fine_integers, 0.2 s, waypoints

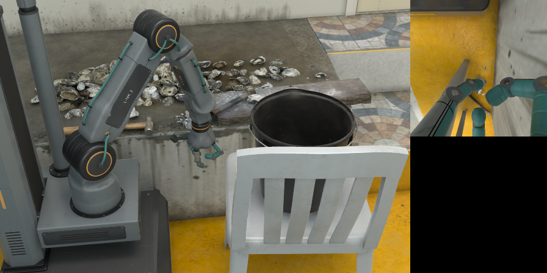R 392 211 342, 0 -1 -100, 50 86 0, 9, tips 0 0 147, 17 10 109, -16 10 108. Camera 294 -1275 1526, 6 81 -58, 100 -9 -2
39207,21082,34169,8172,30320,-76,936,0,1,14695,1651,979,10869,-1622,956,10817

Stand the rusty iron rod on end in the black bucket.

41295,21504,31114,8162,30311,-58,924,0,-15,14702,1659,990,10862,-1632,905,10818
